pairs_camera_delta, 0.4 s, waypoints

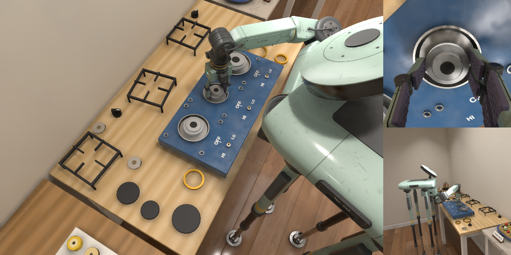R 95 -146 1109, 1 49 87, 91 -36 20, 58. Base. Camera 983, 0 -50 -87

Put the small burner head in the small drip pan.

position x=+0 y=+0 z=+0 rotation rx=-0.2 ry=+0.0 rz=+0.0 grip=+14 | base forward=+0 left=+0 turn_left=+0.0
